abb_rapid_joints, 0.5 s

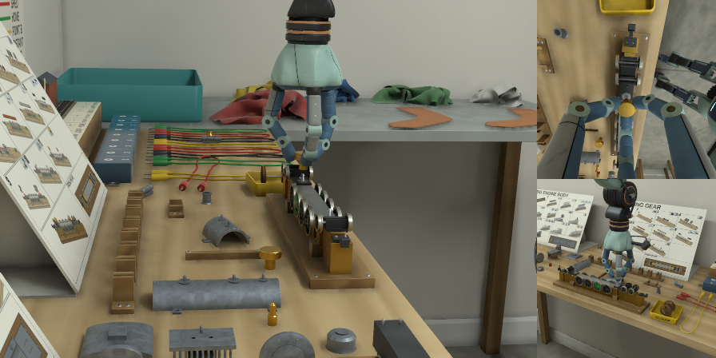R joints -3 15 117 -1 40 -165, 404 23 97, 0 0 -100, -98 20 0, 19, tips 0 -18 146, 16 9 146, -15 8 146. Torso joints 272. Base. Camera 340 1053 304, 10 -97 -23, -99 -11 3
MoveAbsJ [-3.1,14.6,117.1,-0.6,40.4,-164.7], vmax, fine, tool0;
g_MoveTo 19.4;
Set_thumb [0.0,-17.7,145.9];
Set_index [15.6,8.8,146.0];
Set_middle [-15.3,8.3,146.5];
Set_torso [271.6];
Set_base [0.0,0.0,0.0];

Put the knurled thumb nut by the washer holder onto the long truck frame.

MoveAbsJ [-3.1,15.5,117.4,-0.6,39.1,-164.6], vmax, fine, tool0;
g_MoveTo 4.7;
Set_thumb [0.0,-7.7,141.0];
Set_index [2.1,1.4,138.9];
Set_middle [-2.8,-0.9,139.5];
